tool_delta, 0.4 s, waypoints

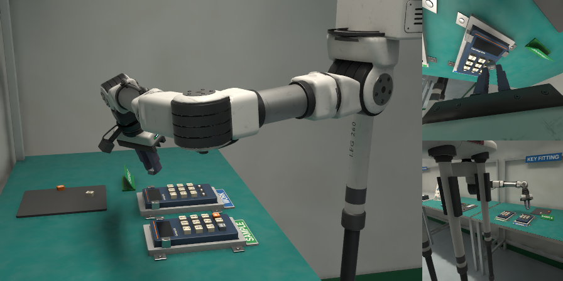R -143 404 1215, 26 89 38, -83 0 56, 17. Base. Camera 508, 0 27 96, 100 0 0

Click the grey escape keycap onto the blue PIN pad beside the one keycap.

R461419538533499562483 B500500500
